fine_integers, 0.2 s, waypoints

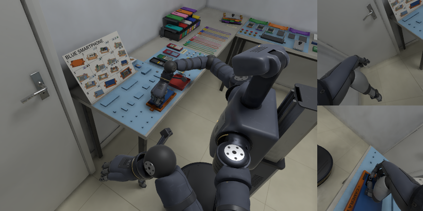R 454 -142 27, 1 0 -100, 17 98 0, 4, tips 17 33 104, 18 60 105, 6 43 74, -10 40 66, -21 39 59. L 364 405 220, 0 0 -100, -100 0 0, 96, tips 15 12 123, 21 -106 124, 4 -106 125, -13 -107 122, -28 -104 102. Base. Camera 203 635 800, 23 -68 -69, -93 -37 7
45449,-14187,2694,2731,31197,56,369,1744,3293,10407,1847,5995,10517,595,4330,7366,-984,4014,6553,-2135,3924,5904,36358,40512,21981,-22222,22203,-16,9600,1508,1201,12308,2107,-10568,12423,400,-10621,12529,-1252,-10689,12155,-2813,-10439,10221,0,0,0

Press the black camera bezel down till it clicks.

45524,-14372,1094,2725,31385,49,1490,1744,2693,10707,1675,6945,10958,567,4330,7395,-990,4017,6544,-2112,3934,5933,36447,40539,21887,-22228,22207,3,9600,1508,1197,12309,2107,-10567,12423,400,-10621,12529,-1252,-10689,12155,-2813,-10439,10221,0,1,-2
